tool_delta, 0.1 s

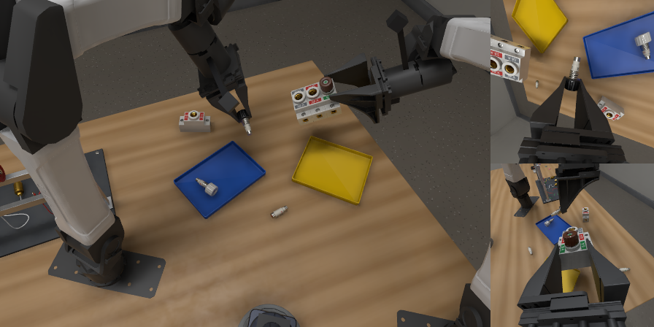R 160 429 466, -93 37 -4, -8 -11 99, 45. L -6 470 433, 42 91 1, -89 42 -17, 21. Camera 1400, 0 83 56, 100 0 0

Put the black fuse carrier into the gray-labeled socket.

R500500500500500500490 L492481494516488521490
